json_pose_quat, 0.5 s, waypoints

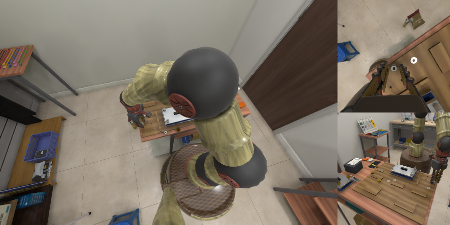R 382 286 39, 0 0 -100, 87 -50 0, 34. Camera 38 181 763, 46 -10 -88, -21 -98 0
{"arm": {"position": [0.382, 0.286, 0.039], "rotation": [0.001, 0.866, 0.499, 0.000], "gripper": 0.034}}

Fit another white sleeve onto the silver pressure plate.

{"arm": {"position": [0.383, 0.286, 0.038], "gripper": 0.012}}
